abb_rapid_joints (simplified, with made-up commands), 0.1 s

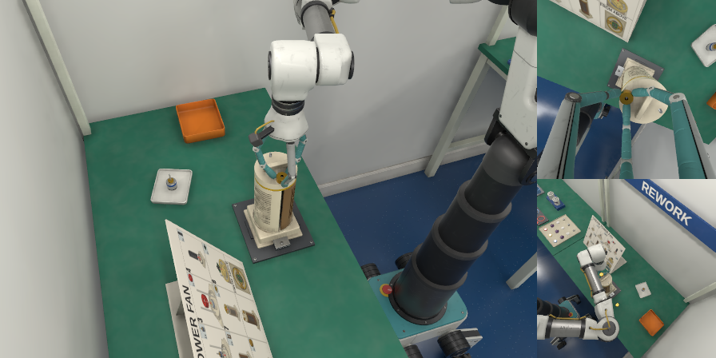R joints 66 44 -75 123 74 -97 169, 478 -131 250, 0 0 -100, -5 -100 0, 23, tips 0 -17 200, 16 9 200, -16 9 199. Torso joints 534. Base. Camera 701 428 979, -20 -60 -78, -96 29 3
MoveAbsJ [65.6,44.1,-75.3,123.2,73.9,-97.1,168.6], v10, fine, tool0;
g_MoveTo 22.8;
Set_thumb [0.0,-17.4,200.0];
Set_index [15.6,8.9,199.5];
Set_middle [-15.5,9.1,199.4];
Set_torso [533.9];
Set_base [0.0,0.0,0.0];

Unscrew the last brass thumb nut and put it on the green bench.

MoveAbsJ [67.1,44.4,-77.0,123.1,74.6,-96.0,157.4], v80, fine, tool0;
g_MoveTo 6.9;
Set_thumb [0.0,-16.0,199.8];
Set_index [12.8,7.5,199.4];
Set_middle [-12.8,7.8,199.4];
Set_base [0.0,0.1,0.0];
